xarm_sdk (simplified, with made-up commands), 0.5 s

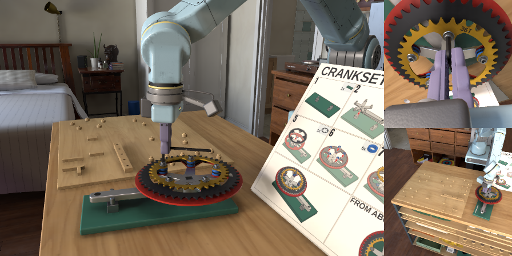R 660 152 944, 1 -1 -100, -47 -88 0, 4. Base. Camera 822 714 1156, -34 -89 -29, -93 35 1
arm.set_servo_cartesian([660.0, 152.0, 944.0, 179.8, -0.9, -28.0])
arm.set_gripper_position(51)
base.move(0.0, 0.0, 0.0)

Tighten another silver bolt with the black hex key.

arm.set_servo_cartesian([664.8, 153.8, 943.6, 179.8, -0.6, -84.6])
arm.set_gripper_position(0)
